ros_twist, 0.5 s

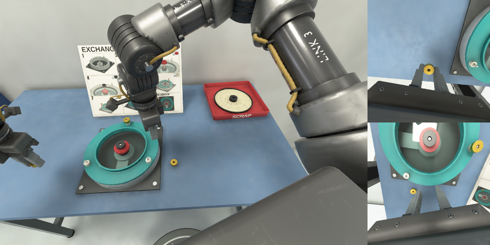R 460 -58 124, 1 0 -100, 100 2 1, 34. L 498 296 104, 0 0 -100, -44 -90 0, 24. Base. Camera 123 -30 527, 62 -26 -74, -39 -92 0

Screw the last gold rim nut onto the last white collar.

right_twist: {linear: {x: -0.125, y: -0.070, z: -0.107}, angular: {x: 0.00, y: 0.01, z: 1.99}}
right_gripper: {position: 0.034}
left_twist: {linear: {x: 0.000, y: 0.000, z: 0.000}, angular: {x: 0.00, y: 0.00, z: 0.00}}
left_gripper: {position: 0.000}
cmd_vel: {linear: {x: 0.000, y: 0.000}, angular: {z: 0.000}}
